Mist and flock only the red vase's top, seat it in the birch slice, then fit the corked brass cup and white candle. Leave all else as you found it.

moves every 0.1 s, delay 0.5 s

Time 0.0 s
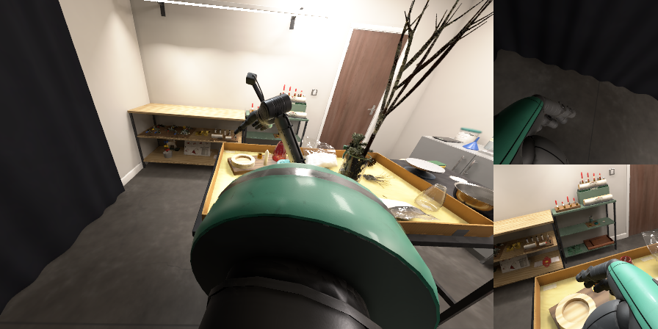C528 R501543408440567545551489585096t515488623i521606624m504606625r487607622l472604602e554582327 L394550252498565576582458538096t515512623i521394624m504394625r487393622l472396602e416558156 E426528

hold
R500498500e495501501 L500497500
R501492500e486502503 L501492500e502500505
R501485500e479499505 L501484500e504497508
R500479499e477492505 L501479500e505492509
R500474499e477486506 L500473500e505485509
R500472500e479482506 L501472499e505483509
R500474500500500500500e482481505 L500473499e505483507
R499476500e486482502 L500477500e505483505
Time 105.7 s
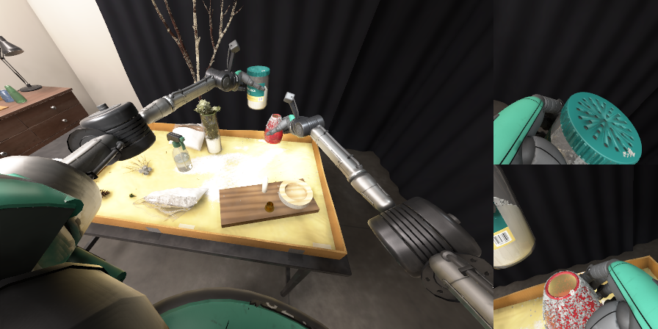C544 R529593403437565543557501582068t515506624i521587625m504591625r487588622l472584609e566566279 L512560435586542529532500405082t515502624i521406625m504405625r487405622l472410609e436546324 E520544

R502499497500501500500 L500502498t502460497r500506501
R510500490500507500500 L500511494e494503499
R519501480500513501500 L501524489500501500500e490508497
R529502469501521501500 L502537484
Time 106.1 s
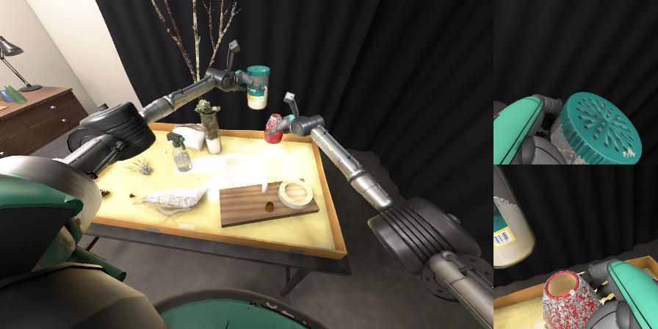C544 R529593403437565543557501582068t515506624i521587625m504591625r487588622l472584609e566566279 L512560435586542529532500405082t515502624i521406625m504405625r487405622l472410609e436546324 E520544

R536502461502526500500 L503547480
R540502458502529500500 L502552478501501500500
R540502457502530500500e512526470 L502553478
R540503458501530501500 L502554478
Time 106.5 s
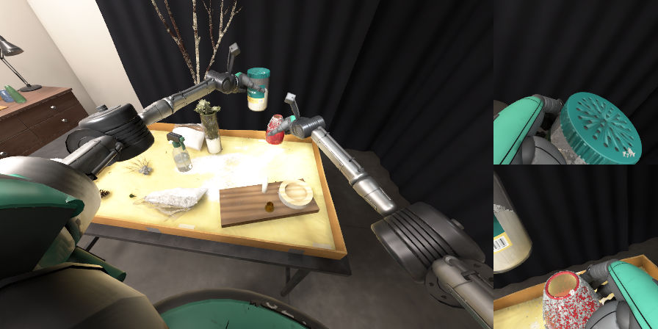C544 R531594400440565546562501579068t515506624i521587625m504591625r487588622l472584609e568567278 L512563434586542529532500405082t515502624i521406625m504405625r487405622l472410609e435546324 E520544

R539503458501529501500 L503553478500501499500
R538503461501528501500 L503552479
R534503465501526500500 L502547482500501500500
R525502474501520500500e500506491 L501539487
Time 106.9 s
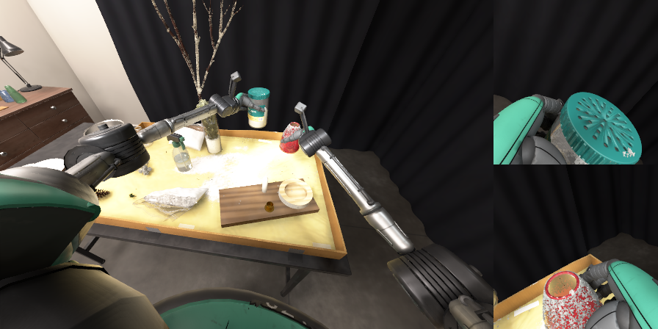C544 R546594386460564566585500552068t515506624i521587625m504591625r487588622l472584609e576581266 L513582426586542528530501405082t515502624i521406625m504405625r487405622l472410609e430555321 E520544

R516501483500513500500 L500531493
R507500492 L500526497
R502501497 L500525499
L501522499
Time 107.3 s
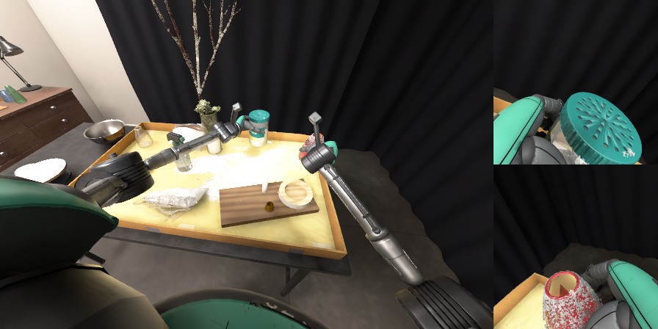C544 R562596370487562578599500516068t515506624i521587625m504591625r487588622l472584609e578589256 L514603418587541527529501404082t515502624i521406625m504405625r487405622l472410609e430570314 E520544

L500517500t503460497m501512500r501505500
L500509500
hold
L500499499
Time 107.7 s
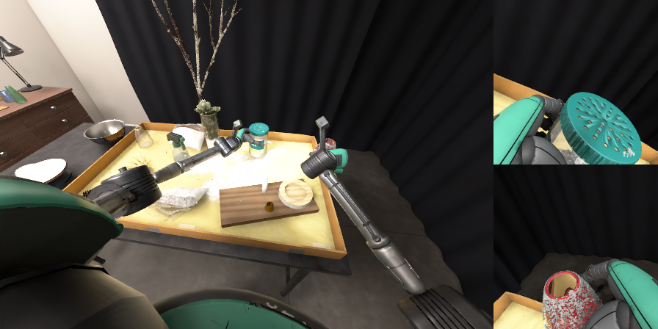C544 R568596364500561579600500500068t515506624i521587625m504591625r487588622l472584609e578591253 L514616415587541526529501404082t515502624i521406625m504405625r487405622l472410609e433577311 E520544

hold
hold
hold
hold
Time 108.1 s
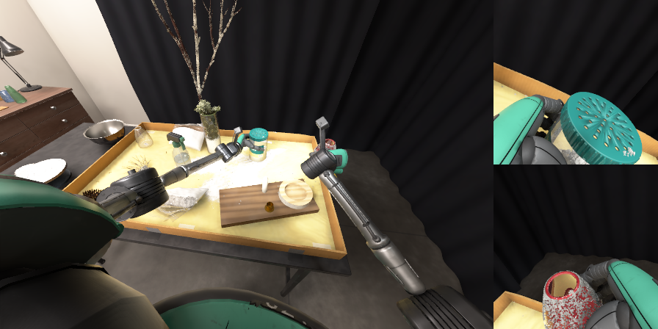C544 R569596364500562579600500500068t515506624i521587625m504591625r487588622l472584609e578591253 L514623415587541526529501404082t516502624i521406625m504405625r487405622l472410609e437578310 E520544

L500500500
L500503500
L500505500
L499505499
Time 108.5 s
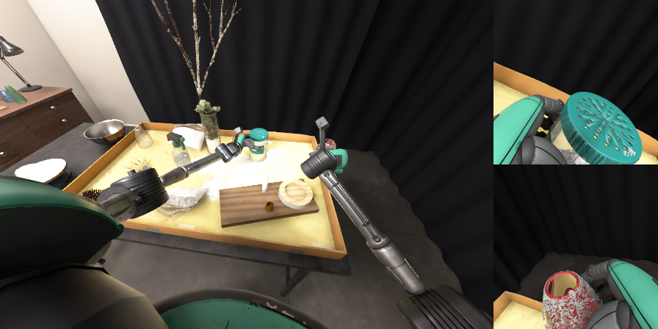C544 R568596364500562579600500500068t515506624i521587625m504591625r487588622l472584609e578591253 L514623415587542526529501404082t516502624i521406625m504405625r488405622l472410609e437579310 E520544

L499505499
L500507499
L500499500500500500500
hold
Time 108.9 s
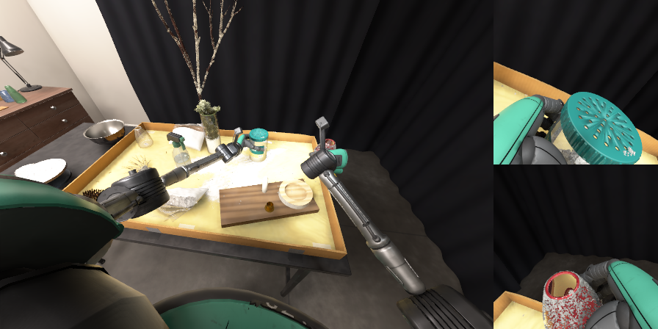C544 R568596364500562579600500500068t515506624i521587625m504591625r487588622l472584609e578591253 L514623415587541526529501404082t516502624i521406625m504405625r488405622l472410609e438579310 E520544

hold
hold
L500499499t499460496i499523500m500511499r500506501
hold
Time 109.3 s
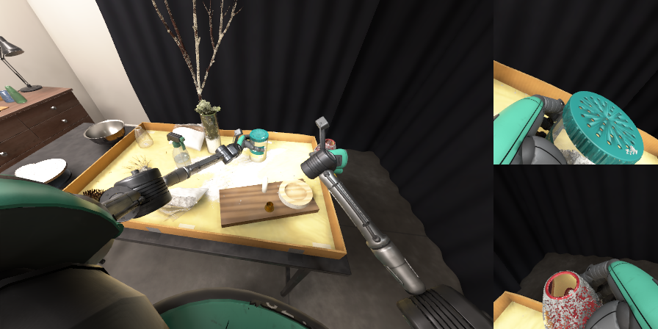C544 R568596365500562579600500500068t515506624i521587625m504591625r487588622l472584609e578591253 L514624416587541527529501404082t517502624i522406625m505405625r488405622l472410609e439579311 E520544

hold
hold
hold
hold
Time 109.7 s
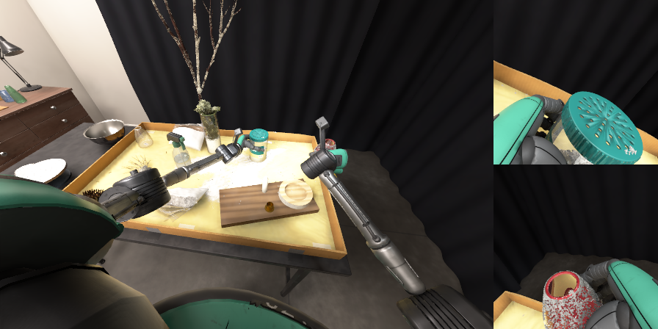C544 R568596364500562579600500500068t515506624i521587625m504591625r487588622l472584609e578591253 L514624415587541527529501404082t517502624i521406625m504405625r488405622l472410609e439579310 E520544

hold
hold
hold
Lr501505500
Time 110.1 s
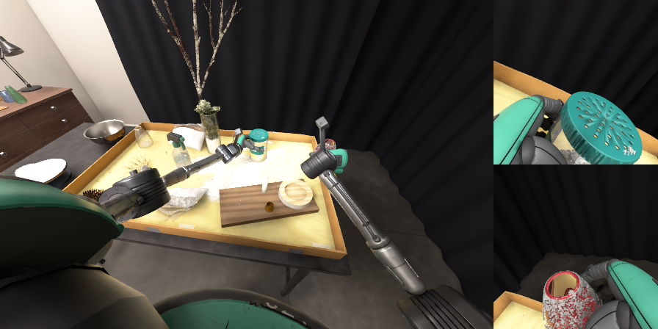C544 R568596364500562579600500500068t515506624i521587625m504591625r487588622l472584609e578591253 L514624415587541527529501404082t516502624i521405625m504405625r487405622l472410609e438579310 E520544

hold
hold
hold
hold
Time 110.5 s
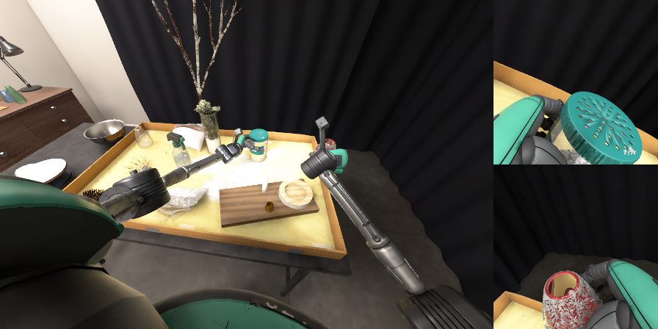C544 R568596364500562579600500500068t515506624i521587625m504591625r487588622l472584609e578591253 L514624415587541527529501404082t516502624i521405625m504405625r487405622l472410609e438579310 E520544

hold
hold
hold
hold
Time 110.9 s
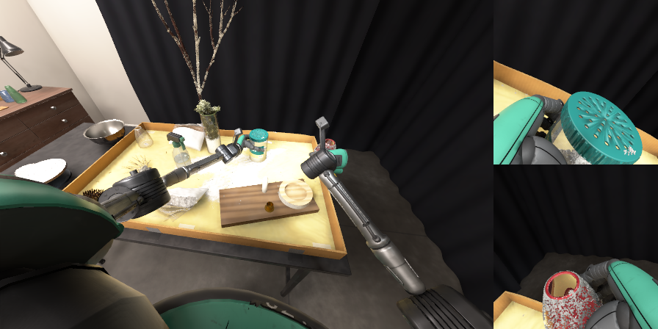C544 R568596364500562579600500500068t515506624i521587625m504591625r487588622l472584609e578591253 L514624415587541527529501404082t516502624i521405625m504405625r488405622l472410609e438579310 E520544

Lt499460496r500506501
Lt499474500i500515501m500508500r500504500
Lt500494501i500504501m500502500r500501500
Lt500501500i500499500m500499500r500499500l500499500
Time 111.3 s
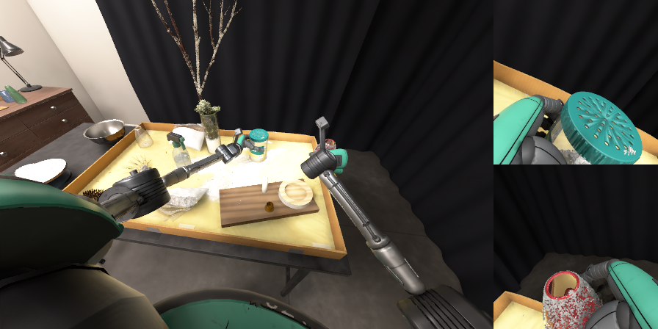C544 R568596364500562579600500500068t515506624i521587625m504591625r487588622l472584609e578591253 L514624415587541527529501404082t516502624i521405625m504405625r488405622l472410609e438579310 E520544

Lt500501500i500499500m500498500r500498500l500498499
Lt500501500i500498500m500498500r500497500
Lt500501500i500497500m500497500r500497500l500496499
Lt500505500i500494500m500494500r500493500l499490496
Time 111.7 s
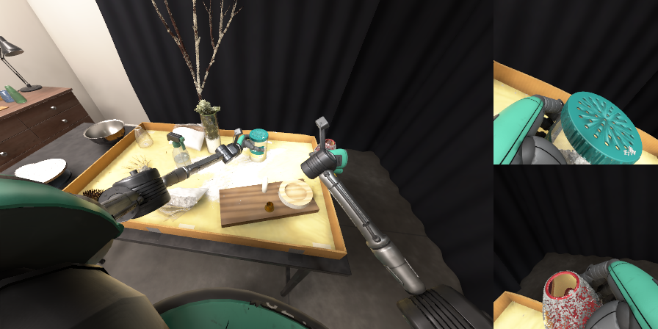C544 R568596364500562579600500500068t515506624i521587625m504591625r487588622l472584609e578591253 L514624415587541527529501404082t516502624i521405625m504405625r487405622l472410609e438579310 E520544

Lt500508499i500493499m500492500r500492500l499486493
Lt499505499i500494499r500493500l500490495
Ll500494497
R499500497 L497500499
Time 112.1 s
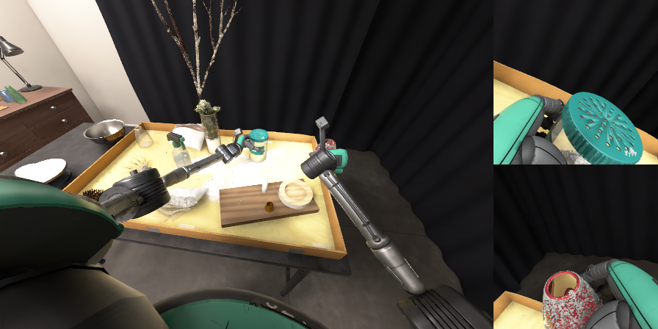C544 R568596364500562579600500500068t515506624i521587625m504591625r487588622l472584609e578591253 L514624415587541527529501404088t516506624i521403625m504403625r487403622l473411609e438579310 E520544

R495504488500499500500 L488499496m500499500
R490509476499498500500 L479498493
R485515464499497500500 L472497491
R481518456499497500500e508513467 L469497489
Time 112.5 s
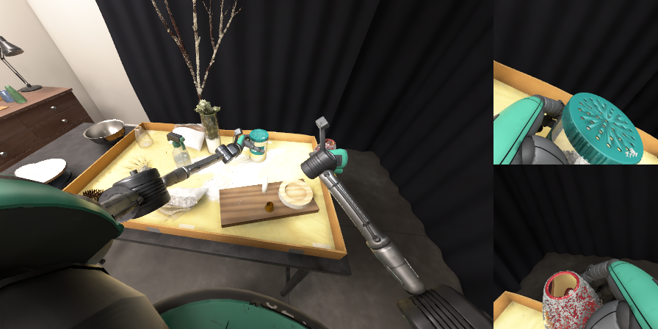C544 R568596364500562579600500500068t515506624i521587625m504591625r487588622l472584609e578591253 L514624415587541527529501404096t515512623i521394624m504395625r487394622l472397603e438579310 E520544

R480521451498496500500e510512463 L464495488
R481521451498496500500e509510463 L464490488
R481520453498496500500e507508463 L470481491
R483518458499497500500e506505468 L481474494
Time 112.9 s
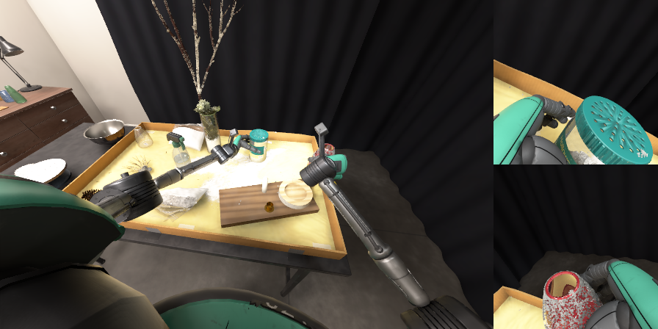C544 R566599358498562578600501502068t515506624i521587625m504591625r487588622l472584609e579593249 L508624414587541527529501404096t515512623i521394624m504394625r487393622l472396602e434579309 E520544

R487513468499498500500 L491474497
R492509479499498500500 L498481498
R496504491 L501489500
hold
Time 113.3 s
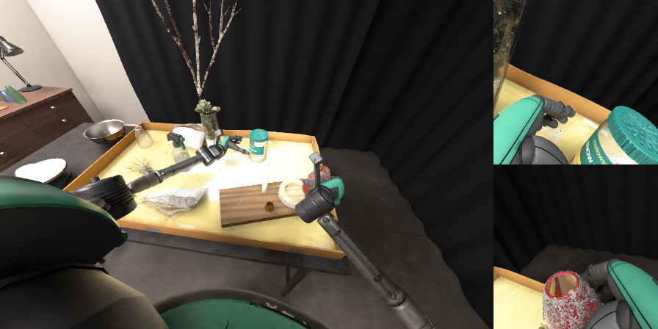C544 R558607339494564577600501507068t515506624i521587625m504591625r487588622l472584609e582598235 L495621409587541527529501404096t515512623i521394624m504394625r487393622l472396602e420578304 E520544

hold
L499500500
hold
hold
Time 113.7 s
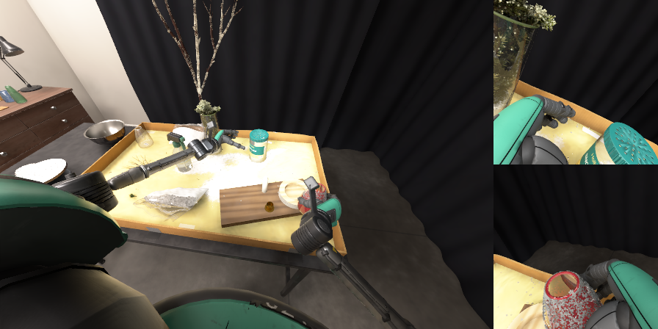C544 R553612328491565576599501511068t515506624i521587625m504591625r487588622l472584609e584599225 L491612408587541527529501404096t515512623i521394624m504394625r487393622l472396602e412574303 E520544

hold
Li499500500m500507500r500502500
Li497500500m500533494r500521500l501508504
Li495501500m501555473r501555484l504537506
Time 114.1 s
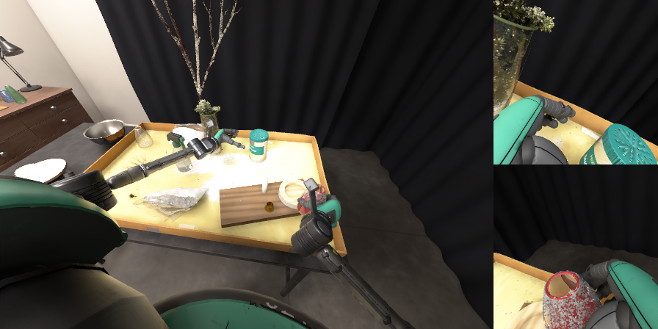C544 R553613327491565575599501511068t515506624i521587625m504591625r487588622l472584609e584599224 L491611408587541527529501404096t515512623i521394624m504394625r487393622l472396602e412573303 E520544

Li495501500m502550457r502561458l507561486
Lm501527462r502538450l506552460
Lr501512463l503525456
Lm501503492l500503473
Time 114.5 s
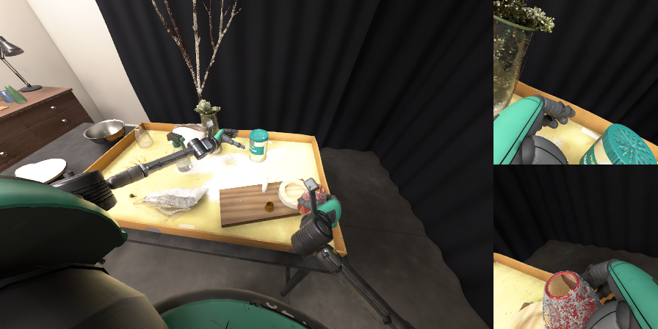C544 R553613328491565575599501511068t515506624i521587625m504591625r487588622l472584609e584599224 L491611408587541527529501404096t515512623i521394624m504399625r487395622l472396602e411573303 E520544

Lm500500494r501500495l500500490
Lr501500498l501500496
hold
Lr500500499
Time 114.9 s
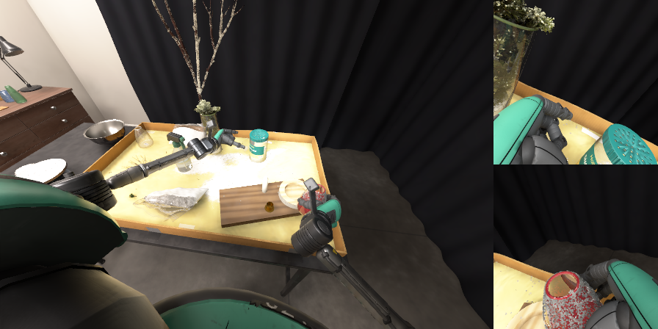C544 R553613328491565576599501511068t515506624i521587625m504591625r487588622l472584609e584599224 L491611408587541527529501404072t515512623i515395624m506456582r489460576l479461578e411573303 E520544

Ll500500499
hold
hold
hold
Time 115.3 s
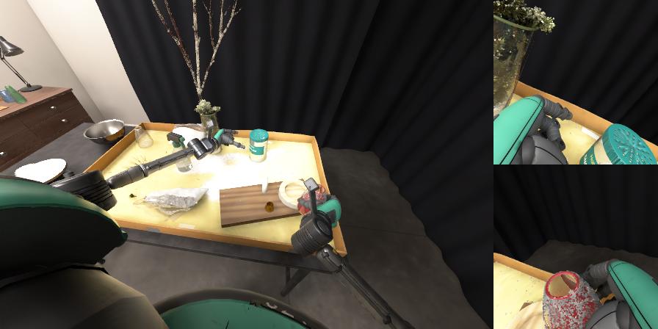C544 R553613328491565575599501511068t515506624i521587625m504591625r487588622l472584609e584599224 L491611408587541527529501404072t515512623i515395624m506456574r490460567l479461561e411573303 E520544

hold
hold
hold
hold
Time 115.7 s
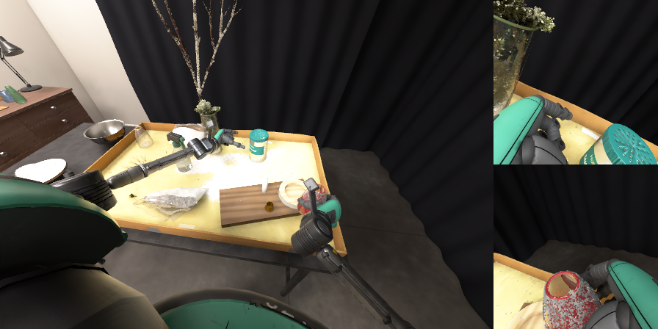C544 R553613328491565575599501511068t515506624i521587625m504591625r487588622l472584609e584599224 L491611408587541527529501404072t515512623i515395624m506456574r490460566l479461560e411573303 E520544

hold
hold
hold
hold
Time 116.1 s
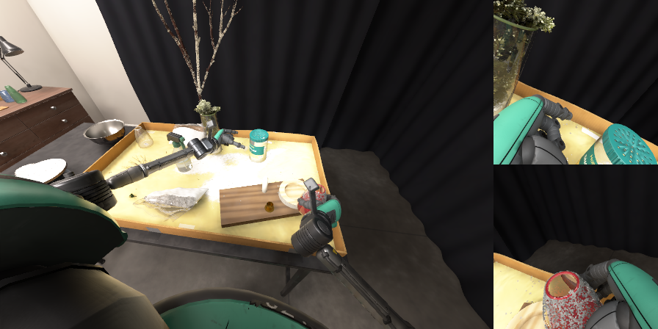C544 R553613328491565575599501511068t515506624i521587625m504591625r487588622l472584609e584599224 L491611408587541527529501404072t515512623i515395624m506456574r490460566l479461560e411573303 E520544

R500499501 L501500498t500497501
R498497508 L503501489500501501500t500489502i500506502
R497494518 L506502478499502503500t500484501i500511501
R495492530 L508502464499503504500t500487500i500512501
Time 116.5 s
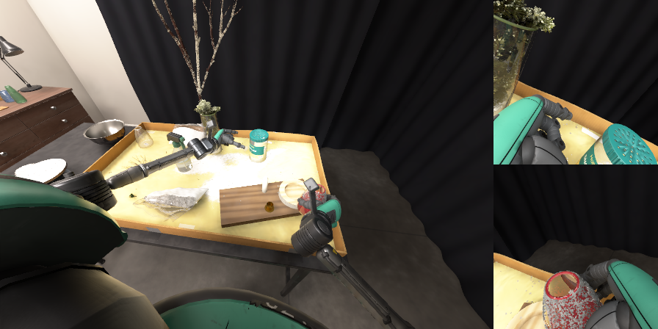C544 R553613328491565575599501511068t515506624i521587625m504591625r487588622l472584609e584599224 L491611408587541527529501404072t515512623i515395624m506456574r490460566l479461560e411573303 E520544

R493494539e486498533 L510503453499503505500t500490500i500511500
R492501543e484496535 L512505447499504506500t500494500i500511500
R493510542e484496531 L513506445499504506500t500492500i500511500
R495516532e486497521 L514508445498504506500i500504500e485503477
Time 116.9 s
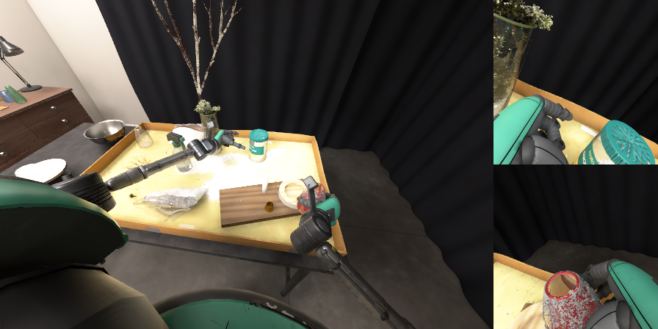C544 R552612330491565575599501511068t515506624i521587625m504591625r487588622l472584609e583599225 L492612406587542526528501404063t515505625i515398625m506456574r490460566l479461560e411574302 E520544

R496517521 L514511444498504506500i500503500
R498516509 L514512445498505506500t500493500i500508500m500500499r500500499
R499515502 L513515445498505506500t500499500i500502500m501500500r500499500
L513516446499504506500t501492499i501508499m500500499r500500499
